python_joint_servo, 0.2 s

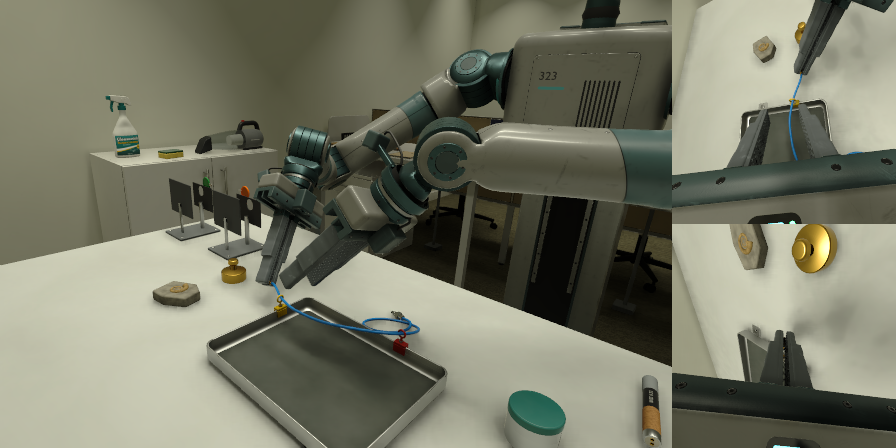R joints 36 45 -33 109 -134 72 132, 705 -291 44, 61 22 -76, -79 12 -60, 4. L joints 77 9 -83 73 -97 48 -34, 733 -179 95, 23 -65 -73, -96 -3 -28, 44. Torso joints 647. Camera 1100 186 348, -73 -61 -32, -65 76 3
right.servo_j([0.627, 0.789, -0.584, 1.899, -2.346, 1.250, 2.303])
right.gripper.move(0.004)
left.servo_j([1.347, 0.161, -1.455, 1.280, -1.698, 0.830, -0.586])
left.gripper.move(0.044)
torso.move(0.647)

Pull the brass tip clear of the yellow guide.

right.servo_j([0.534, 0.842, -0.536, 2.010, -2.362, 1.266, 2.450])
right.gripper.move(0.000)
left.servo_j([1.396, 0.257, -1.417, 1.365, -1.636, 0.889, -0.600])
left.gripper.move(0.050)
